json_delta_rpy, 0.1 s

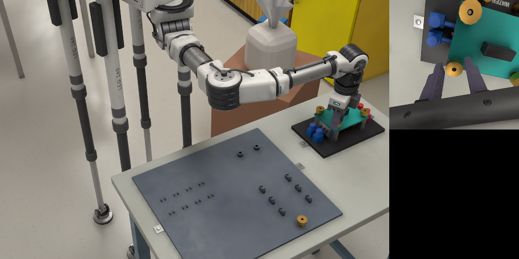R 751 193 79, 0 0 -100, -21 98 0, 33. Base. Camera 1258 -885 1038, -54 52 -66, 70 72 0

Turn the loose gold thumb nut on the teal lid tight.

{"arm": {"position": {"x": 0.1, "y": -0.1, "z": 0.5}, "rotation": {"roll": -0.2, "pitch": -0.1, "yaw": 12.1}, "grip": 0.14}}
